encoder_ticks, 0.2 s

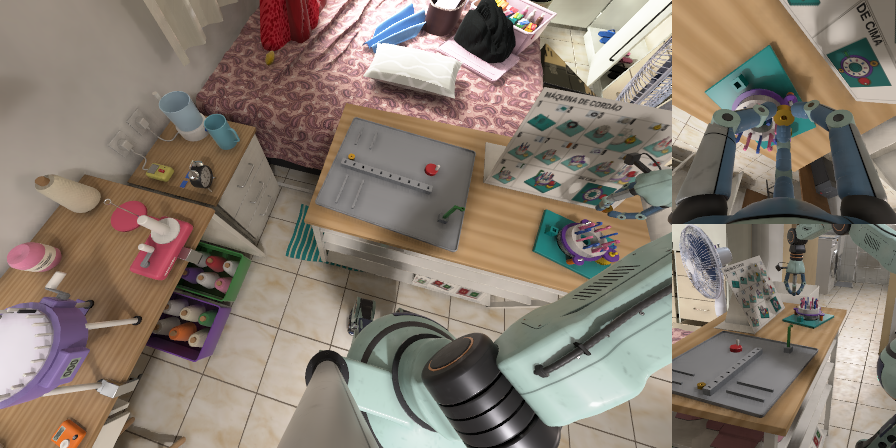R joints 42 55 50 6 69 33, 492 -447 133, 1 1 -100, 23 -97 -1, 20, tips 0 -18 147, 15 9 146, -16 9 147. Torso joints 280. Base. Camera 26 225 704, 35 10 -93, 26 -96 0
2524,2677,2620,2120,2829,2422,20,0,-18,147,15,9,146,-16,9,147,280,0,0,2048

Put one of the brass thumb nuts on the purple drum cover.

2539,2729,2570,2117,2826,2395,6,0,-13,144,10,6,144,-10,5,144,280,0,0,2048
